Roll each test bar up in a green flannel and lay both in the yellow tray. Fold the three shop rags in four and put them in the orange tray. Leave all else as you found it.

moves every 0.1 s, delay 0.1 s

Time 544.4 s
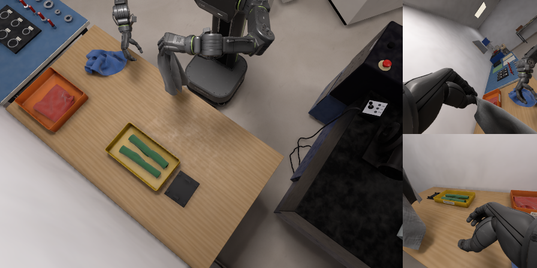C573 R426776436559571461445500417040t512513605i518565605m503566605r490566602l477567592e407755548 L471702394444582513579558481000t511467605i518459605m504458606r490462602l477460592e565720416

hold
hold
hold
hold
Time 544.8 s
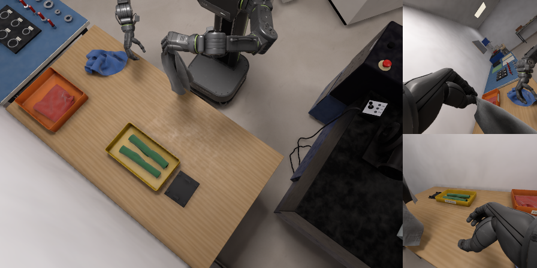C573 R426776436559571461445500417040t512513605i518565605m503566605r490566602l477567592e408755548 L471703395444582513580557481000t511467605i518459605m504458606r490462602l477460592e566720417

L504498502
hold
hold
hold
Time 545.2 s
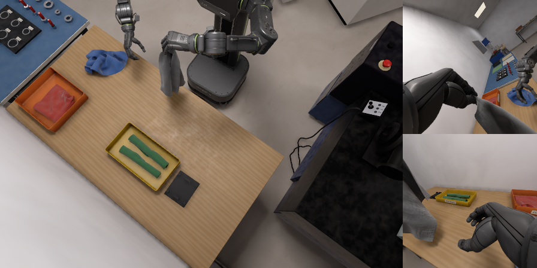C573 R427776436559571461445500417040t512513605i518565605m503566605r490566602l477567592e408755548 L472702395444582513580557481000t511467605i518459605m504458606r490462602l477460592e566720417

hold
hold
hold
hold
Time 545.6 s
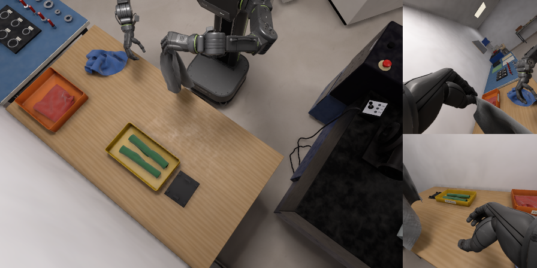C573 R427776436559571461445500417040t512513605i518565605m503566605r490566602l477567592e408755548 L472702395444582513580557481000t511467605i518459605m504458606r490462602l477460592e566720417

hold
hold
hold
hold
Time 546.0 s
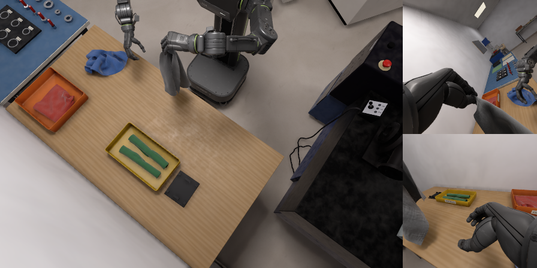C573 R427776436559571461445500417040t512513605i518565605m503566605r490566602l477567592e408755548 L472702395444582513580557481000t511467605i518459605m504458606r490462602l477460592e566720417

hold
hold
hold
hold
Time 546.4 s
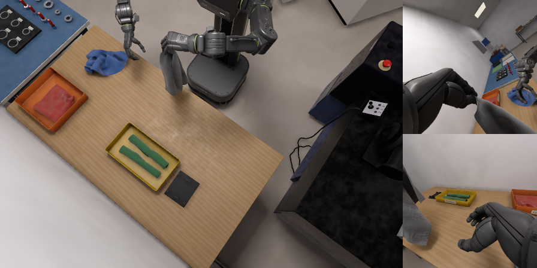C573 R427776436559571461445500417040t512513605i518565605m503566605r490566602l477567592e408755548 L472702395444582513580557481000t511467605i518459605m504458606r490462602l477460592e566720417

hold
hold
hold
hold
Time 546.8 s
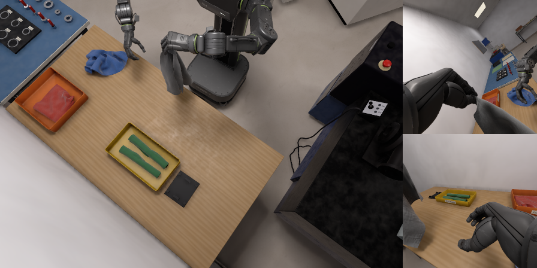C573 R427776436559571461445500417040t512513605i518565605m503566605r490566602l477567592e408755548 L472702395444582513580557481000t511467605i518459605m504458606r490462602l477460592e566720417

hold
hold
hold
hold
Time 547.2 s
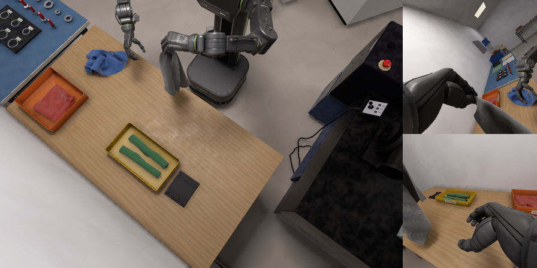C573 R427776436559571461445500417040t512513605i518565605m503566605r490566602l477567592e408755548 L472702395444582513580557481000t511467605i518459605m504458606r490462602l477460592e566720417

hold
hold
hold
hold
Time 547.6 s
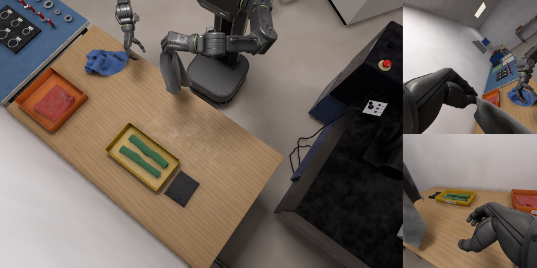C573 R427776436559571461445500417040t512513605i518565605m503566605r490566602l477567592e408755548 L472702395444582513580557481000t511467605i518459605m504458606r490462602l477460592e566720417

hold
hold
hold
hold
